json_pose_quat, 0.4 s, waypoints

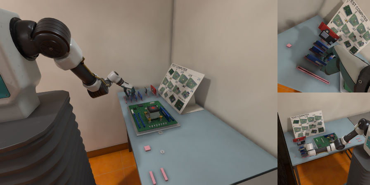R 503 -498 42, 0 -7 -100, 0 -100 7, 17, tips 15 31 124, 24 63 126, 6 63 125, -10 40 66, -21 39 60. Base. Camera -498 -341 510, 89 -21 -41, -25 -97 -6
{"arm": {"position": [0.503, -0.498, 0.042], "rotation": [0.033, 0.999, -0.002, -0.001], "gripper": 0.017, "thumb": [0.015, 0.031, 0.124], "index": [0.024, 0.063, 0.126], "middle": [0.006, 0.063, 0.125], "ring": [-0.010, 0.040, 0.066], "little": [-0.021, 0.039, 0.060]}, "base": [0.000, 0.000, 0.000]}

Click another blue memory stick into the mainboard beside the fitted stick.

{"arm": {"position": [0.502, -0.498, 0.041], "gripper": 0.008, "thumb": [0.015, 0.036, 0.124], "index": [0.024, 0.057, 0.126], "middle": [0.006, 0.059, 0.125]}}
